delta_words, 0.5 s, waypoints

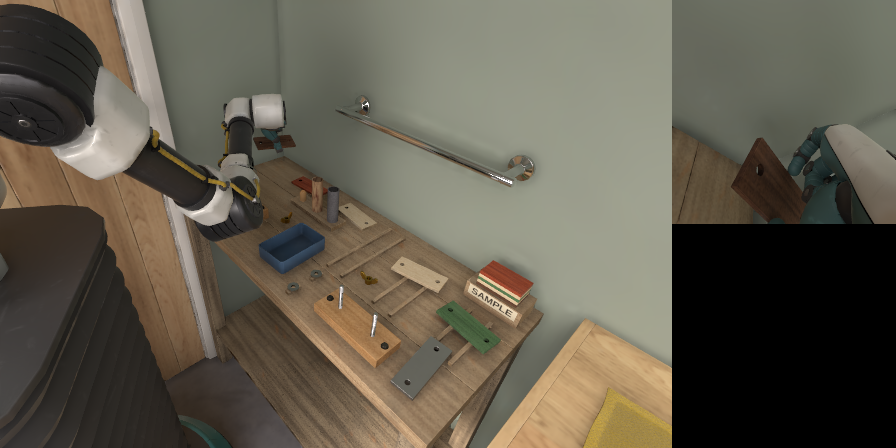R -156 458 1015, 20 89 40, -41 -29 87, 26, tips 16 19 107, 16 75 108, 6 44 65, -10 42 58, -21 41 53. Base. Camera 572, 2 59 81, 100 -4 0

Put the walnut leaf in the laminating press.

R left 7 up 43 near 57 tipaway 9 cw 7 tipleft 7 close 15t501517494i503483493m500501499r500501498l500501499 B500500500
